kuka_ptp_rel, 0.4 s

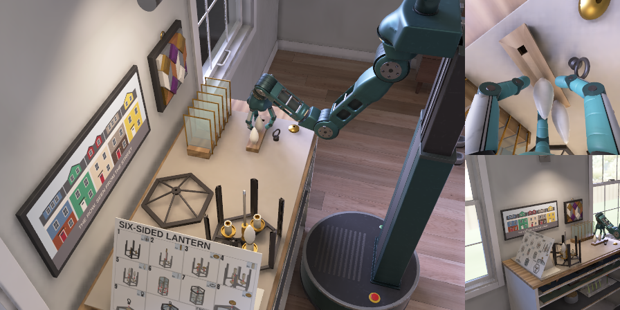R joints 2 22 103 -30 -100 -135, 513 -65 892, 0 5 -100, -51 86 5, 48, tips 0 -32 153, 28 16 152, -28 16 153. Torso joints 672. Base. Camera 174 1265 2116, 23 -66 -71, -95 -30 -3

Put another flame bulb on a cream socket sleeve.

PTP_REL {A1 0.05, A2 -0.03, A3 0.09, A4 0.26, A5 0.11, A6 -0.44}
GRIP(39.2)
SET_thumb({thumb_x 0.0, thumb_y 6.1, thumb_z 0.0})
SET_index({index_x -4.0, index_y -2.3, index_z 0.1})
SET_middle({middle_x 5.1, middle_y -3.3, middle_z -0.3})
